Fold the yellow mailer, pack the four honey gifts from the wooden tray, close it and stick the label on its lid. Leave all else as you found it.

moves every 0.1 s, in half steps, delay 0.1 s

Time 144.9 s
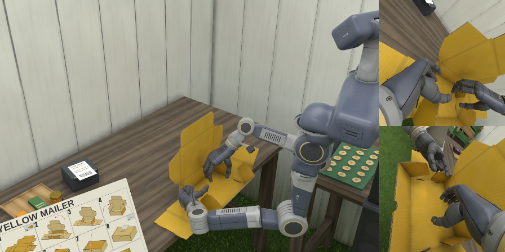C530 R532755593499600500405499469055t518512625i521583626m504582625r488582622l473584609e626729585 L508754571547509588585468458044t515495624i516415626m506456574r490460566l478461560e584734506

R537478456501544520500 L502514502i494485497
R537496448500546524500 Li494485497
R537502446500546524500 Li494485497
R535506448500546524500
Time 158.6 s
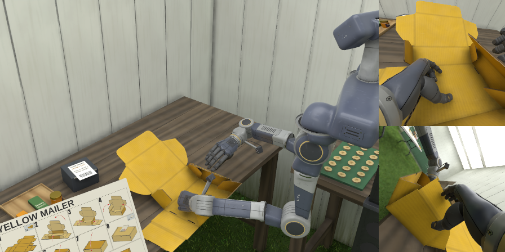C530 R527750598437572470475445420081t515500624i522598625m504594626r488595622l472594607e619725589 L507773573531573561588501453045t517495624i515412626m506456575r490460566l478461560e586734504

R488522493506502496500i500500501
R491528491508504493500i500497501 Lt491494499
R494532496513508491500i500495501
R500532500515510489500i500493501
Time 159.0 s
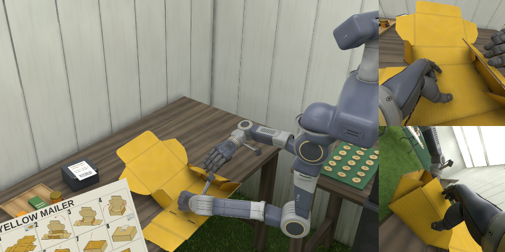C530 R526754597439575474472449419083t515500624i521602624m504594625r488595622l472595607e620725588 L507773573531573561588501453045t517495625i515412625m506456575r490460566l478461560e586734505

R502524502511506491500i500493501 Lt492495500
Ri500492501
Ri501491501
Ri501490501 Lt492495500
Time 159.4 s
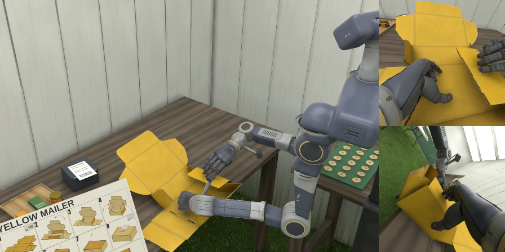C530 R526758597442579482466457417082t515500624i520600624m504594625r488595622l472596607e622727586 L507773573531573561588501453045t517495624i515412625m506456575r490460566l478461560e586734504

Ri501490502 Li494491498
R498508502504502498500t500506500i501488501m500494500r500495500l500490503 Lt493495500
R498512500508506495500i501485501m500489500r500489500
R498516500513508489500t500506500m500494500
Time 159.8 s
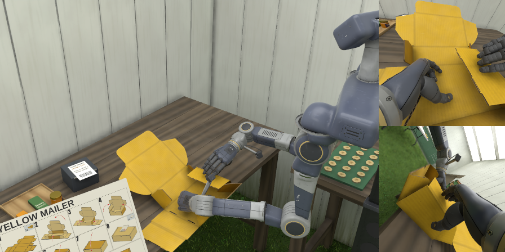C530 R526758597442580483465457417079t515501624i520597625m504593626r488594622l472593608e623727586 L507773573531573561588501453045t517495624i515412625m506456575r490460566l478461560e586734504

R502518502517510485500t500506500i501492501m500495500r500496500
R504518504521510485500t500505500i500493500r500498500 Lt493496500
R506516506521510485500t500505501i500495501r500498500l500499500
R508516506521512483500t500505500i500494500
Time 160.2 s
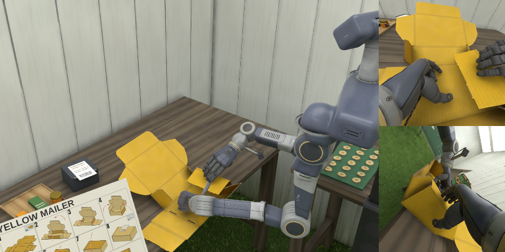C530 R527761597448585497456470415065t515509624i521592625m504585626r488585622l472586610e626728584 L507773573531573561588501453045t518495624i515412625m506456575r490460566l478461560e586734504

R508516506521512483500i501493501 Lt494496500
R507514508519510485500e507502486
R505514508513506489500i501492501
Rm501494499
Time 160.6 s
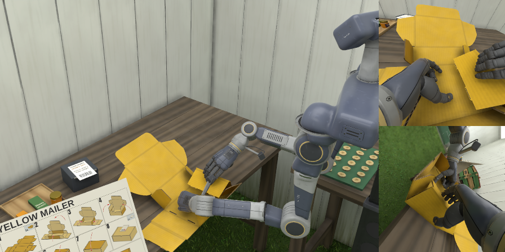C530 R528761597456589513448486416063t515514624i520595625m503590626r488583622l472585610e628729582 L507773572531573561588502453045t518494624i515412625m506456575r490460566l478461560e586734505

hold
hold
R501506508496498500500
R498494508490494503500t500498500i501491501m501495500r500501500l500501500 Lt494497500i493491499
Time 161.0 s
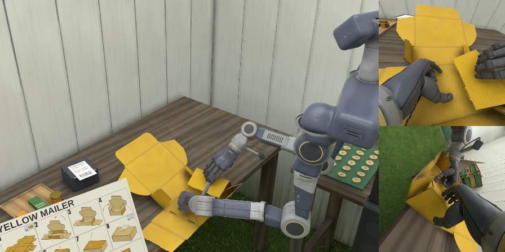C530 R529761597457589515447488416064t515514624i520595625m503590625r488583622l472585610e628729581 L507773572531573561588502453045t518494624i516412625m506456575r490460566l478461560e586734504

R494482508483490509500t500494500i501494501m501499500r500505500l501502500
R494470508477486515500t500491500i501497500m501503500r500507500l501503500
R497456514477486517500m500504500l500505499
R503444520479488515500 L504534502494498496500i493490497
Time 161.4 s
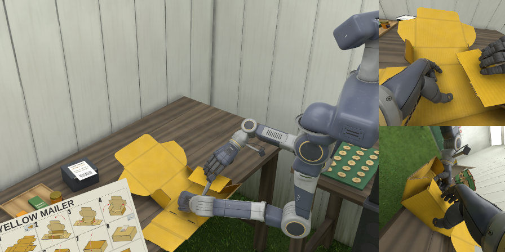C530 R528757597450587501454474415065t515508624i520590625m504587625r488587622l473587610e626728583 L507773572530573561588502453045t518495624i515412626m506456575r490460566l478461560e586734504

R512436531488492507500 Li492490497
R523434542498498500500
R527432542511506491500 Li492490497
R528436536521512483500
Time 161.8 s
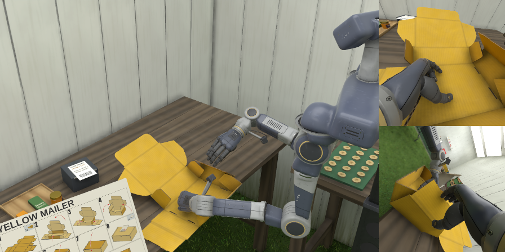C530 R531742603445583490461464415069t515505624i521589625m504589625r488590622l473590609e622727587 L507773573530574561588502453046t518495624i515412626m506456575r490460566l478461560e586734504

R517446521525514482500
R507458508525514482500l500502499
R500476502515510487500
hold
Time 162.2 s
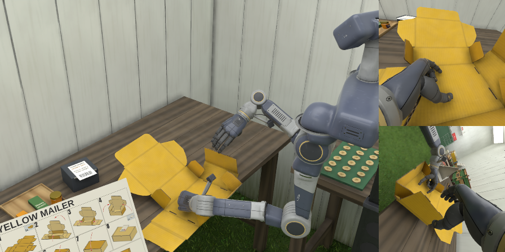C530 R537730609456589510449484415069t515505624i521589625m504589625r488590622l473589609e620725588 L507773573530574561588502453044t519494624i515412625m506456575r490460566l478461560e586734504

Rl499503499 Li493489497
hold
hold
Lt494499500
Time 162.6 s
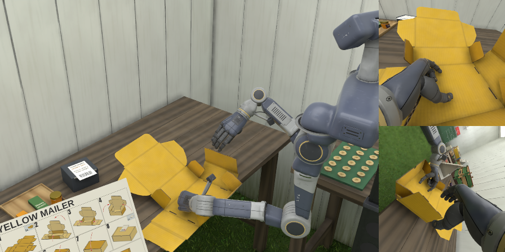C530 R537729609458590512447487416070t515504624i521589625m504589625r488590622l473589609e619725588 L507773573530574561588502453044t519494624i515412625m506456575r490460566l478461560e586734504

hold
R492504499
R490506501
hold
R496502502 Li493490498
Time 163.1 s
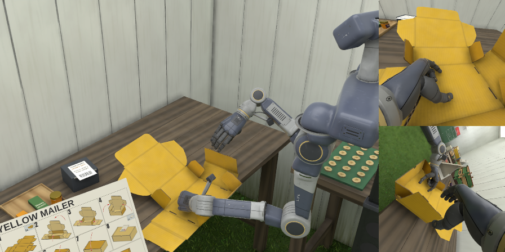C530 R536729609458590512448487416070t515504624i521589625m504589625r488590622l473589609e619725588 L507773573530574560588502453044t519494624i515412625m506456575r490460566l478461560e586734504

hold
Rt500503500i500497500m500498500r500499500l499500500 Lt494500500
R489500489494518498500t500506500i500494500m500495500r500496500l500497500 Li493489499
R478498475486540493500t500506500i500494500m500495500l500497500e508506468
R472498466481552489500t500505500i500496500m500495500r500496500l500499499
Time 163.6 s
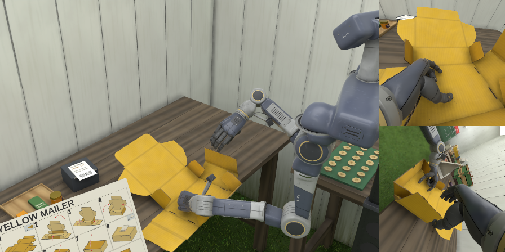C530 R535729608459590513443486419064t515507624i521586625m504587625r488588622l473587610e619725587 L507773573530574561588502453045t519494624i515412625m506456575r490460566l478461560e586734504

R470498466481556489500t500505500i500497500m500499500r500496500l499501499
R470498468481556491500t500501500i500499500m500499500r500499500l499503498 Lt493500499i493488497
R470498468479556491500m500499500r500498500l499503499
R470498468479558491500m500498500l499503498
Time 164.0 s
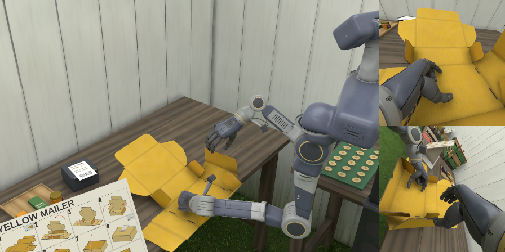C530 R530728600472595514415482451055t515513624i521582625m504584625r488584622l474582611e621726580 L507773573529574561589503454044t519494624i515413626m506456575r490460566l478461560e587734504

R470498468479558491500l499503498 Lt493500500
R470504466479556489500l499503498 Li493488496
R470516466481554487500l499503498
R474546474485544489500l499503498e494492470
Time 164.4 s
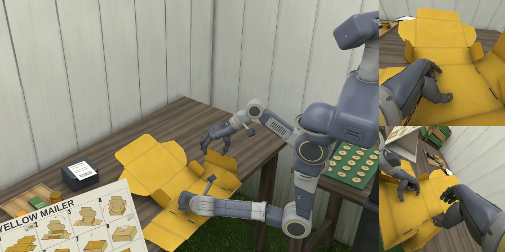C530 R525728593484598508401485495055t515512624i521582625m504582625r488583622l474581611e619724573 L507773573529574561589503454045t519494624i515412626m506456575r490460566l478461560e587734504

R479584483489528489500l499503498
R487608489493514490500l499503498 Lt493500500
R492616498497506490500l499504498 Li493490498
R496618504499500492500l499504498
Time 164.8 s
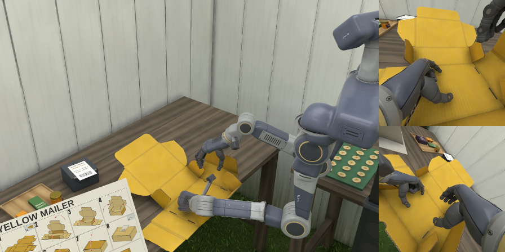C530 R521744587494600501402494519055t515512624i521582625m504582625r488583622l474581611e620724569 L507773573530574561589502454046t519494624i515410624m506456575r490460566l478461560e586734504

R498616506498500494500l499504498
R500586504498500496500l499504498 Li493491499
R498542502l499503498
R498524502l499503498
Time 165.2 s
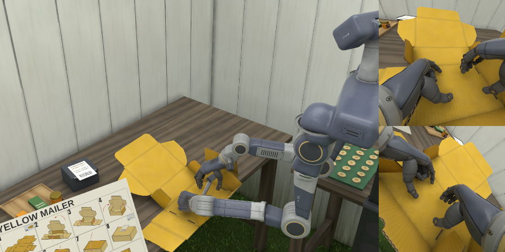C530 R522767588500600500402500520055t515512624i521582625m504582625r488583622l474581611e623726572 L507773573530574561589502454046t519494624i515411625m506456575r490460566l478461560e586734504

R498528502l499503498
R496530502l499504498 Lt493500500
R496528502l499504498
R498528502500500498500l499504498
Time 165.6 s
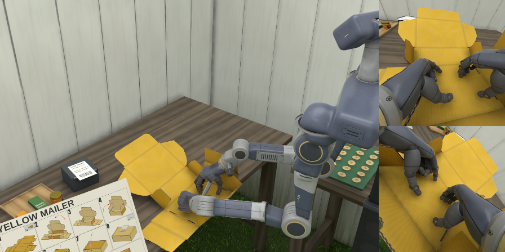C530 R521772588499600500402499520056t515510624i521582625m504581625r488583622l474581611e623726572 L507773573529574561589503454045t519494624i515411626m506456575r490460566l478461560e587734504

R502536502t501503500l499504498
R502538502t501504501l499504498 Li494492497
R504538502t501506501m500502501l499503498
Ri500501501l499503498 Li494493498
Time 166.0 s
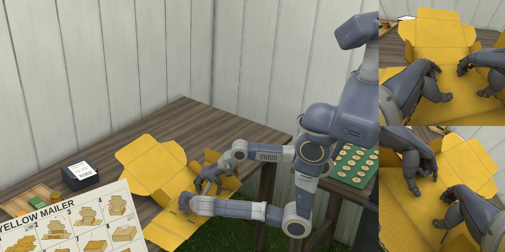C530 R521772588499600500402499520058t514508624i521581625m504580625r488583622l473581611e622726572 L507773572529574561589503454045t519493624i515410626m506456575r490460566l478461560e586734504

Rt502508501m500503501l499503498 Lt492503500i494494498
Ri500502501l499504498 Li494495499
Rt502509501m500504501l499504498 L502518500
Rt502507500l499505498 L502498500i495496499
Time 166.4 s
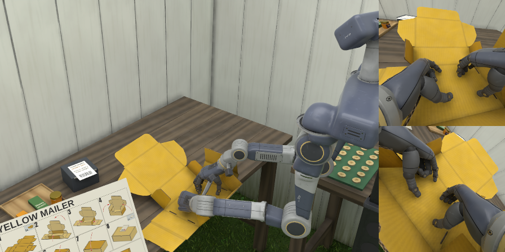C530 R520772588499600500402499520058t514508624i521580626m504581625r488583622l473581611e622726572 L507773572530574561589502454045t519493625i515409625m506456575r490460566l478461560e586734504

R506540502i500499500m501500500l499503498 L498462500500498494500t493504499
Rt501511500i500498500m500499500l499503498 L492422503506498494500i498500499
Rt502517499i500496499m500498499l499503498 L482400501515500491500t502500500i502505501
Ri500497500m500498500l499503498 L476400496523500487500t503499500i503506501
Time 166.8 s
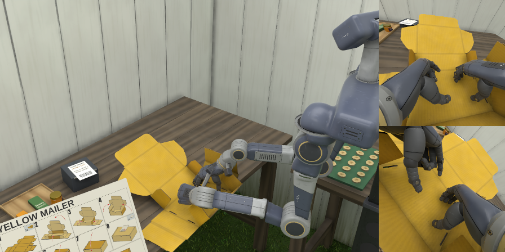C530 R520772588499600500402499520059t514505624i521578625m504580625r488583622l473581611e622726572 L506761573532571562589500454050t511496624i511406624m506456575r490460566l478461560e586734504

Rt502516500l499503498 L468406492531500482500t503499500i503505501
Rt501515500i500498500l499504498 L461412488540500476500t502499500
Rt501512500i500499500m500501500l499504498 L451432485536496468500
Rt501508500i500501500m500502500l499504498 L445462484527492460500
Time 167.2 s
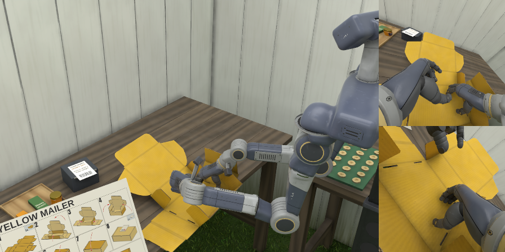C530 R520772588499600499402499520054t514509624i521578625m504578625r488583622l473581611e622726572 L499739571540548578589498455046t515495624i515412625m506456575r490460566l478461560e578733508

R508528501t501507500l499503498 L445486486517490453500
R504512500t501505500i500502500l499503498 L447502487509488448500e446482505
R502498500m500502501l499504498 L447512489503488448500
R502486500t501503500l499504498 L447518487503488450500
